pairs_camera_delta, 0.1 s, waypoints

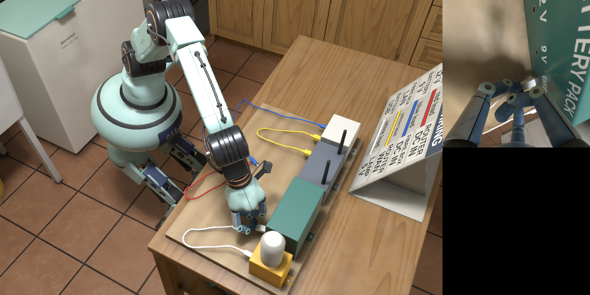R 81 185 1046, 27 74 61, 27 55 -79, 9, tips 0 1 138, -18 -10 95, -9 12 137. Base. Camera 1825, -3 -65 -76

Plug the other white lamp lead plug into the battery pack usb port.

position x=-1 y=+1 z=-1 rotation rx=+0.1 ry=+0.3 rz=-0.1 grip=-1 thumb thumb_x=+0 thumb_y=+10 thumb_z=-9 index index_x=+0 index_y=+0 index_z=+1 middle middle_x=+6 middle_y=-10 middle_z=-5 | base forward=-1 left=+0 turn_left=+0.0
